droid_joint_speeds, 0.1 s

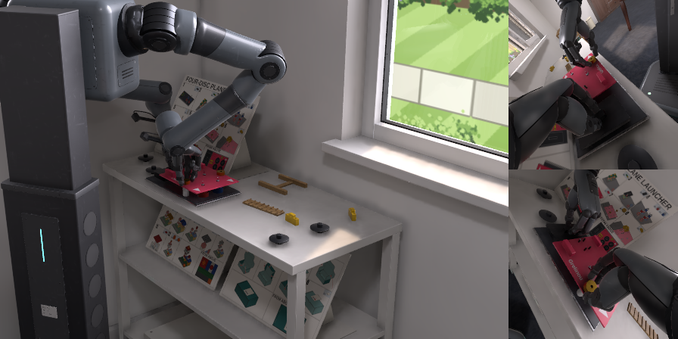R joints 48 61 -119 124 -14 -71 127, 340 -156 66, 0 -1 -100, 100 -9 0, 26, tips 17 25 123, 25 67 124, 6 67 124, -13 41 59. L joints 44 15 -60 65 84 -68 -80, 481 -47 47, 0 0 -100, 52 86 0, 9, tips 17 -33 123, 24 -57 125, 6 -58 125, -14 -43 56. Torso joints 772. Base. Camera -1542 -1036 849, 89 31 -34, 33 -94 0

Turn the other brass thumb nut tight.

[0.59, 0.37, -0.43, -0.34, -1.04, 1.85, -0.61, 0.73, 0.000, 0.000, 0.000, 0.000, 0.000, 0.000, 0.000, 0.000, 0.000, 0.000, 0.000, 0.000, 0.00, 0.01, 0.01, 0.01, 0.01, -0.01, 0.01, 1.00, 0.000, 0.000, 0.000, 0.000, 0.000, 0.000, 0.000, 0.000, 0.000, 0.000, 0.000, 0.000, -0.007, 0.000, 0.000, 0.00]
